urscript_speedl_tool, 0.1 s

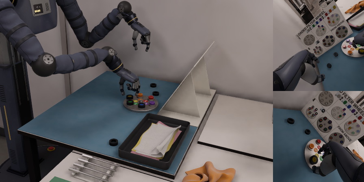R -20 620 1345, 0 100 0, 100 0 -5, 30, tips 14 16 124, 15 78 126, 6 44 75, -10 40 66, -22 39 60. L 34 461 1556, 0 100 0, -92 0 38, 27, tips 15 -18 125, 15 -76 126, 6 -43 74, -10 -40 66, -22 -39 59. Base. Camera 670, 1 41 91, 100 -2 0

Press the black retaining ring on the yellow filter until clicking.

speedl(in_tool([0.002, 0.003, 0.009, 0.00, 0.00, 0.00]), a=5) # right
rq_move(179) # right
set_thumb([0.000, 0.000, 0.000]) # right
set_index([0.000, 0.000, 0.000]) # right
set_middle([0.000, 0.000, 0.000]) # right
set_ring([0.000, 0.000, 0.000]) # right
set_little([0.000, 0.000, 0.000]) # right
speedl(in_tool([0.000, 0.000, 0.000, 0.00, 0.00, 0.00]), a=5) # left
rq_move(184) # left
set_thumb([0.000, 0.000, 0.000]) # left
set_index([0.000, 0.000, 0.000]) # left
set_middle([0.000, 0.000, 0.000]) # left
set_ring([0.000, 0.000, 0.000]) # left
set_little([0.000, 0.000, 0.000]) # left
set_base([0.000, 0.000, 0.00])
